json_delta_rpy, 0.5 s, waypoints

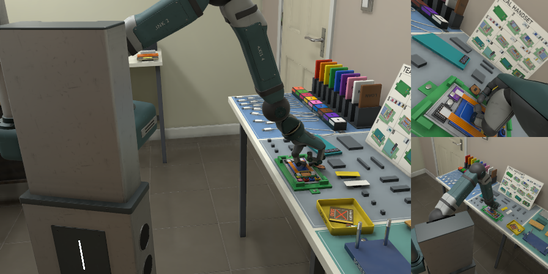R 291 -512 14, 8 2 -100, 28 -96 0, 0, tips 18 35 107, 19 55 108, 7 44 65. Base. Camera -829 -454 573, 90 21 -38, 21 -98 -3

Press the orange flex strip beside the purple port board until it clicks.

{"arm": {"position": {"x": 0.0, "y": 0.0, "z": 0.1}, "grip": 0.06, "thumb": {"thumb_x": -0.3, "thumb_y": -3.5, "thumb_z": 0.2}, "index": {"index_x": -1.0, "index_y": 6.0, "index_z": 0.1}, "middle": {"middle_x": 0.0, "middle_y": -1.0, "middle_z": 4.7}}}
